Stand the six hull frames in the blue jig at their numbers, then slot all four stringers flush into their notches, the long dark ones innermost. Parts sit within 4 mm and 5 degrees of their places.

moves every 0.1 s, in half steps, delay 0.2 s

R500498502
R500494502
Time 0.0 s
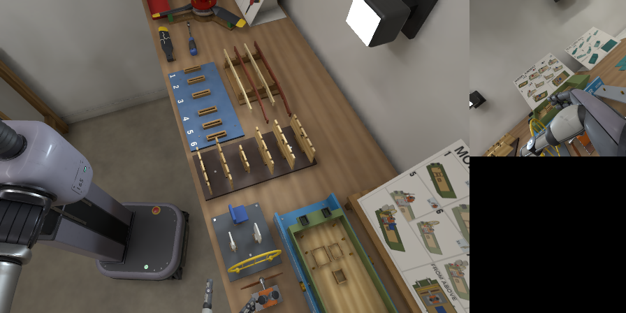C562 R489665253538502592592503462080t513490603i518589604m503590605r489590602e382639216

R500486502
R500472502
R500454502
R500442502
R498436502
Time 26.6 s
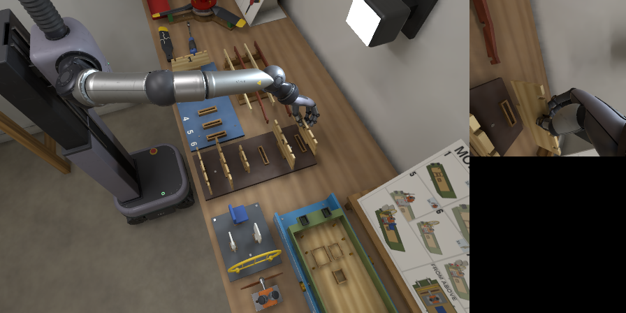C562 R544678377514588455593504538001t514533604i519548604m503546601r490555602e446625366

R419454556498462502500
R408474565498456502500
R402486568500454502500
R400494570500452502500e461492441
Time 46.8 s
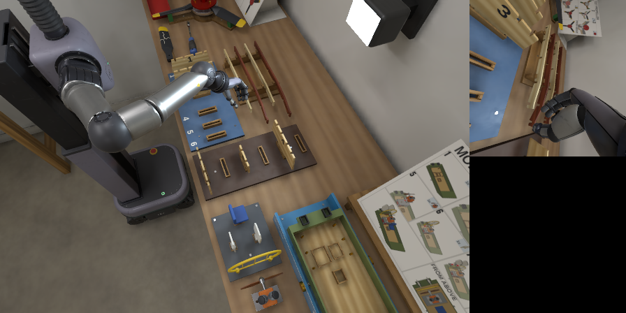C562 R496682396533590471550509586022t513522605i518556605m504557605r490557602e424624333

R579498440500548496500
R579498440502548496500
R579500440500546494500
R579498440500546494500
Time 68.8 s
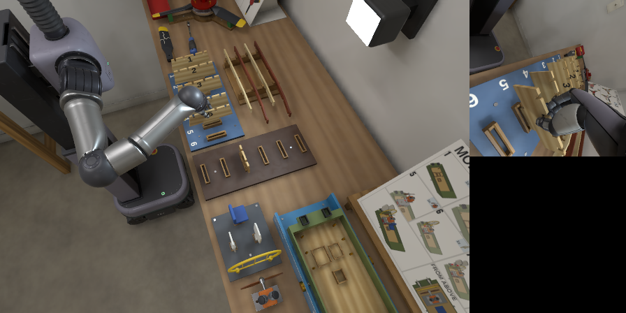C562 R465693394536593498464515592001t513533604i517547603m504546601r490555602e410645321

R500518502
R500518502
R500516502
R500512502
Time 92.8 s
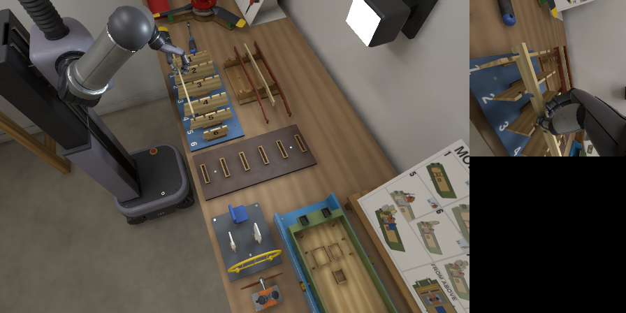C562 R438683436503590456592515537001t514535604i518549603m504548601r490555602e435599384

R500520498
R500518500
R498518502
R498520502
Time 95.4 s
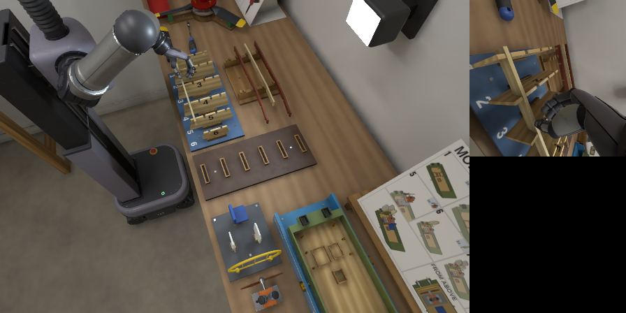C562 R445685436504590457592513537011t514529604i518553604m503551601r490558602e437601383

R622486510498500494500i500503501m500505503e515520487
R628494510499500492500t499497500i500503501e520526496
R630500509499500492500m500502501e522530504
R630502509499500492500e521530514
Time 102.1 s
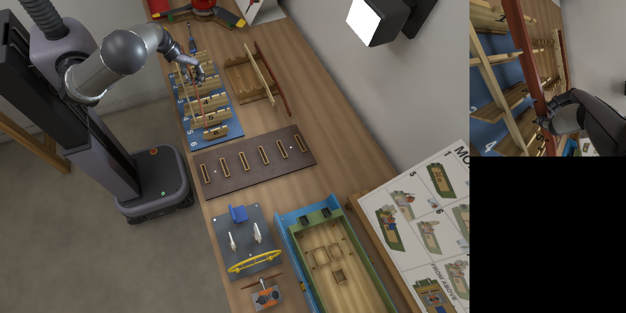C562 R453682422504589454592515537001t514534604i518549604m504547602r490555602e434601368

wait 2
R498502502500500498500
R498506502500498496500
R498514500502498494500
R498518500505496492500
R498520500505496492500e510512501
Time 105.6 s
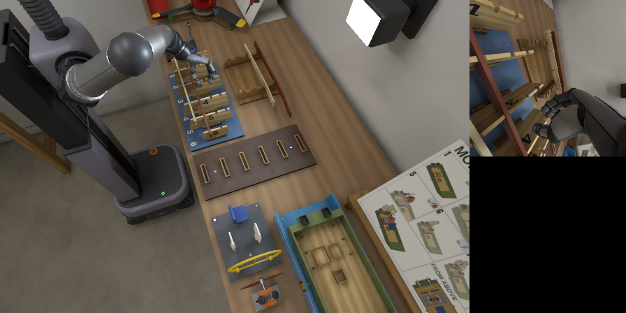C562 R467682427510590458592508539021t513522604i518556605m504556605r490557602e437604370

R623498544i500501500e528530544
R625498544504502496500e530536549
R623500544e530542553
R623500544504502496500e527546560
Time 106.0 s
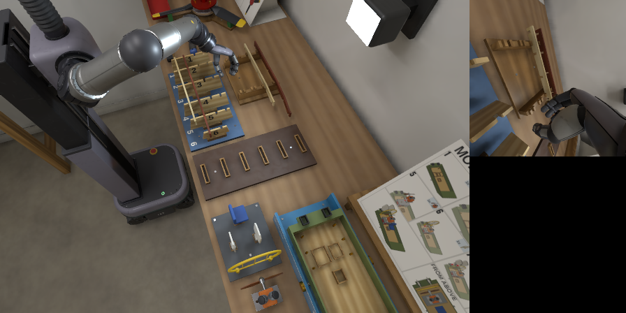C562 R488682434510591459592507538022t513522604i518557605m504556605r490557602e441608377

R621506544504502496500e527552566
R619512542e524560572
R609522539504500496500e522568574
R595530536e516574574
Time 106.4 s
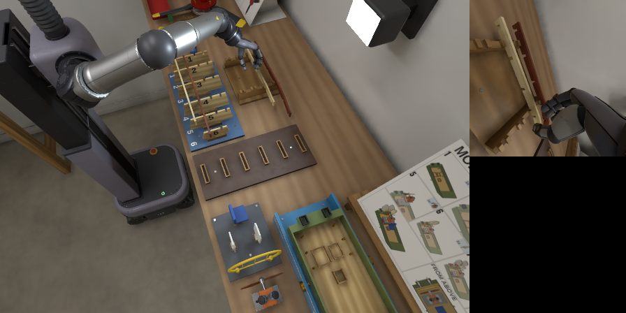C562 R509682441510591461593506536022t513522604i518557605m504556605r490557602e446617388

R574534528502500496500
R551532520
R527524512
R511518507
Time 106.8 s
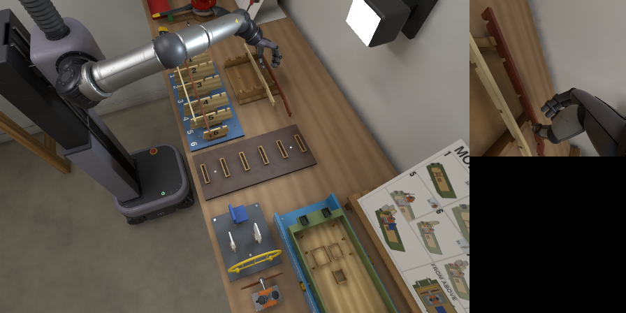C562 R524688446510592462593505536022t513522604i518557605m504556605r490557602e448628400

R502510502
R500506500
hold
hold
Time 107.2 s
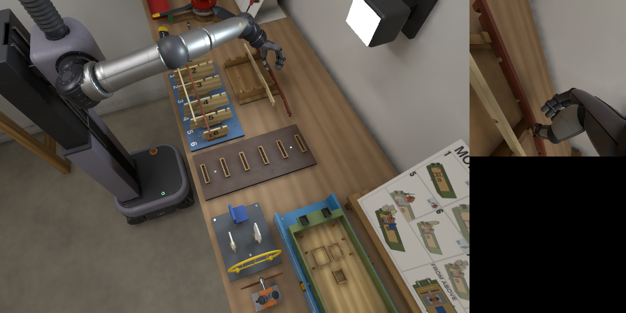C562 R525690447511592462593504536022t513522604i518557605m504556605r490557602e448631402

hold
R496498502
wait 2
R498502500
R498508500
R498518502
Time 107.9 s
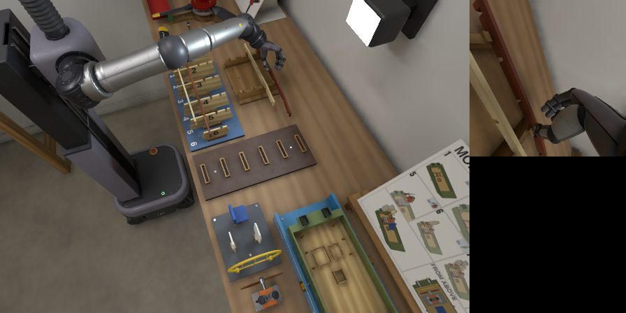C562 R525691447511592462593504537022t513522604i518557605m504556605r490557602e448631402

R498526502
R498532502502502500500
R498532500
R496526500
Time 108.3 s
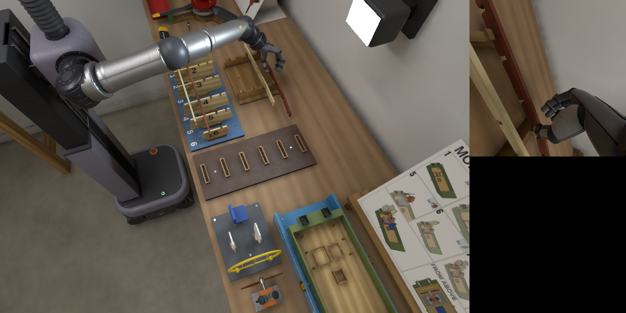C562 R525694447511592462593504537022t513522604i518557605m504556605r490557602e448633402

R496518500
hold
hold
hold
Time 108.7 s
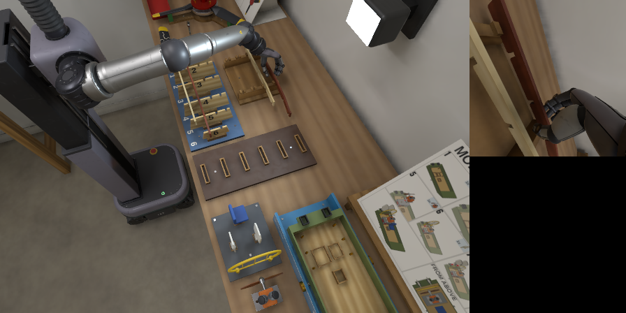C562 R525699447511592463593504536022t513522604i518557605m504556605r490557602e448635403

hold
Rt500506500i500497500m499497500r500498500
Rt500507500i501494499m500494498
Rt500507500i500494499
Rt501508499i500494498m500494497
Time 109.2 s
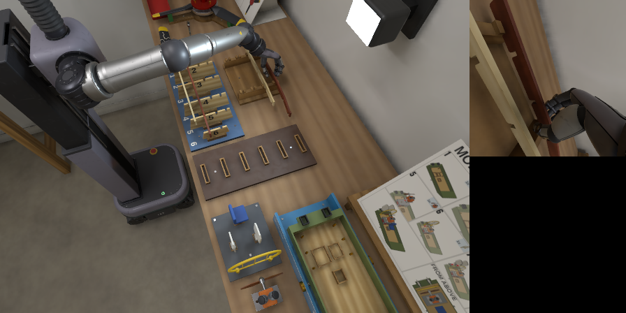C562 R525699447511592463593504536015t513526604i518554605m503553604r490556602e448635403

Rt501509499i500494498m500495498
Rt501509498i500494498m500495498
Rt501509498i499494498m500495498
Rt501512496m500495498
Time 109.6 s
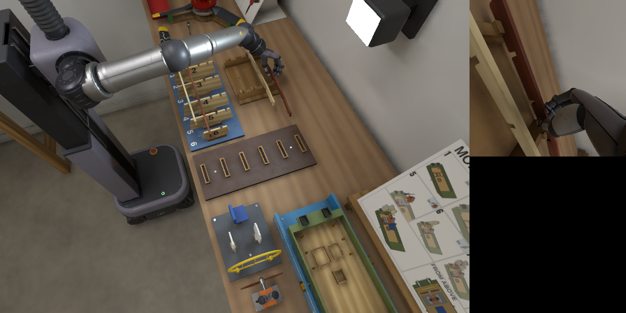C562 R525699447511592463593504536003t514533604i518548604m503548602r490555602e448635403

Rt501513495
hold
hold
R498494502
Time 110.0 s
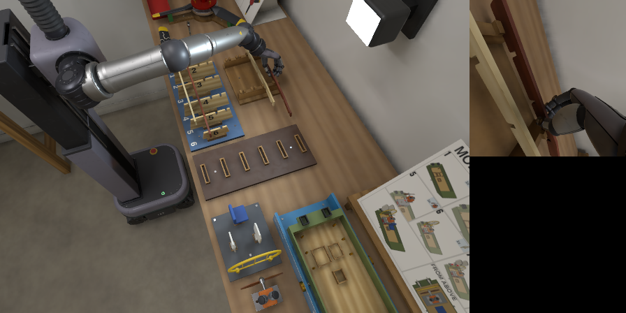C562 R525699447511592463593504536001t514534604i517548604m503547602r490555602e448635403

R498486502
R498470502
R496452500
R490434497500500500500
R480422494e496452472
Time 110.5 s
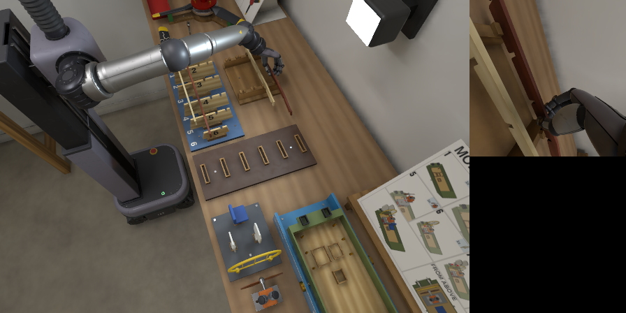C562 R525696447511592463593504536001t514534604i517548604m503547602r490555602e448633402

R459422487500498502500e496440453
R436430479500498504500e491432435
R408450470500498506500e486428423
R387470463500500506500
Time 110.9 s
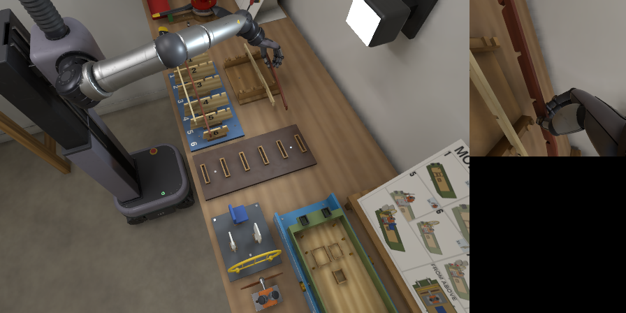C562 R521684446511592463593504536001t514534604i517549604m503547602r490555602e447623395

R375486458499500508500
R369494455499500508500e472448421
R367498455499498510500e472458425
R367500457e472466429
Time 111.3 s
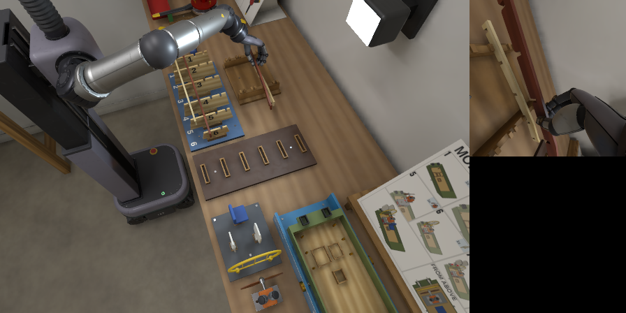C562 R503679439508593463593507537001t514534604i517549604m503547602r490555602e443612381

R373500457497498508500e473472438
R379500460497500508500e474478446
R392502465499500508500
R406504470499500508500
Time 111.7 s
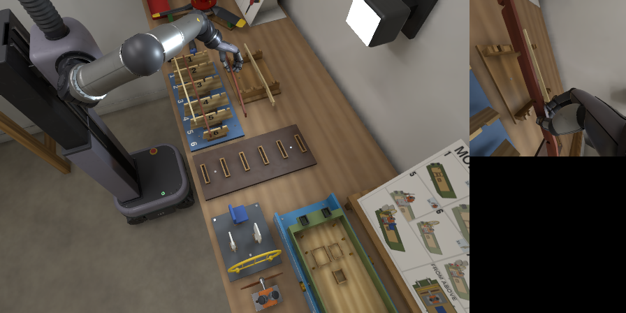C562 R481679432505593463592510538001t514534604i517549604m503547602r490555602e439606370

R428508476
R447510484
R469512491
R484510497500500502500
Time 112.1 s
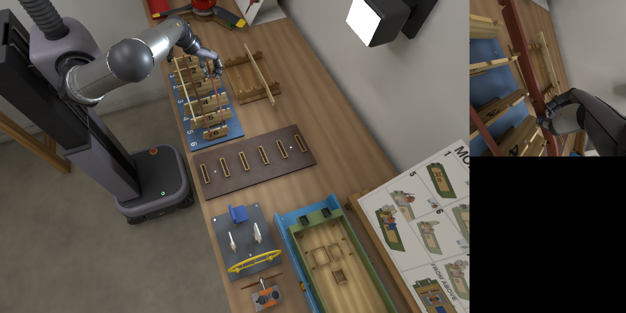C562 R466680427502593463591513539001t514534604i517549604m503547602r490555602e436604365

R494508500
R498506502
hold
R498500502
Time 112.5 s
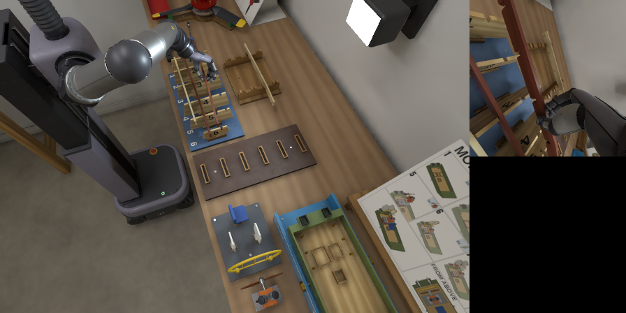C562 R463682426501593463591514539001t514534604i517549604m503547602r490555602e436605364

hold
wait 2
R498502502498498500500
R498506502498496500500
R498514502498492498500
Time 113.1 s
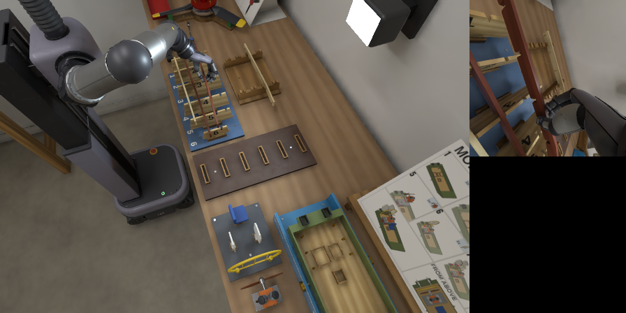C562 R463682426501593463591515539001t514534604i517549604m503547602r490555602e436605364

R498518504500490498500
R498520504500492498500
R498520502500494498500
R498518502
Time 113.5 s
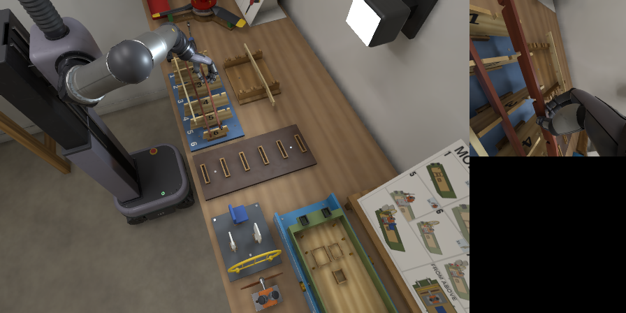C562 R463684426504592462589514543001t514534604i517549604m503547602r490555602e436605365

R500518502500498500500e508512501
R500518502e510514503
R500520502
R498522500
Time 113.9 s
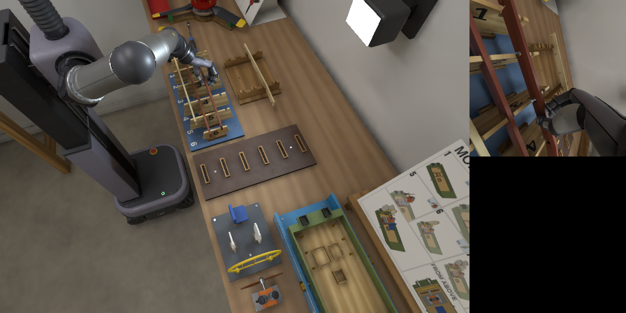C562 R463688426505592462589514544001t514534604i517549604m503547602r490555602e438607365

R498524502
R498520502
R498514502
hold
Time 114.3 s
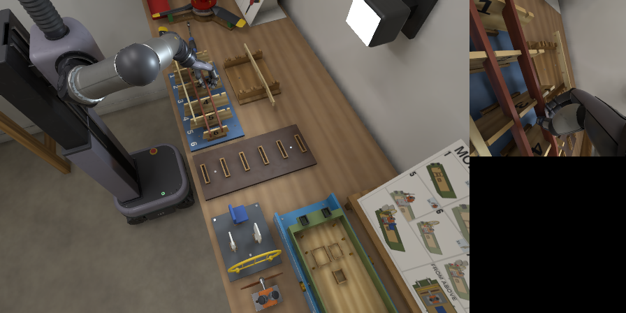C562 R463692426504592462588514545001t514534604i517549604m503547602r490555602e439609367

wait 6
Rt500506498i500497499m500498499
Rt500501500i500499500m500499500
R498494500t500498500i500501500m500502500r500502500
R500484502t500497500i500503500m500503500r500503500
R506468502t500497500i500504500m500504500r500505500
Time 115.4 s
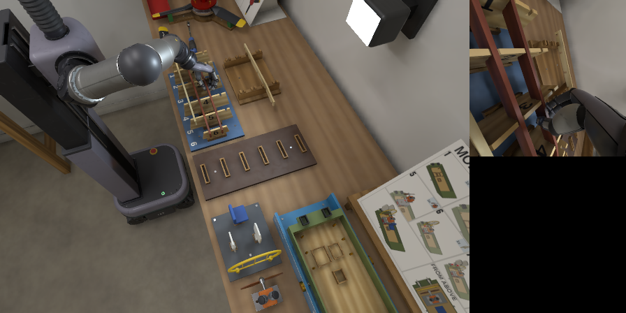C562 R463693426505592462588514545002t514533604i517550604m503547602r490555602e439609367

R517456507500500498500t500492500i500506500m500506501
R537450515500502496500t499492500i500504501m500505502r500501500
R560452523498504496500t499493500i500502501m500504503r500497500e499494512
R586462533498506494500m500503502r500497500e510502529
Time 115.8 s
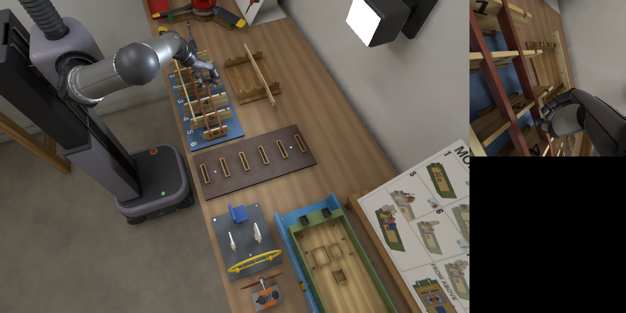C562 R465688426505592462589513544014t514527604i518555604m503552602r490560602e438607366

R605476539498506494500e518512544
R617486542499506492500e523518556
R621494544499506492500i500501500e527526562
R621504544501506492500e529534567
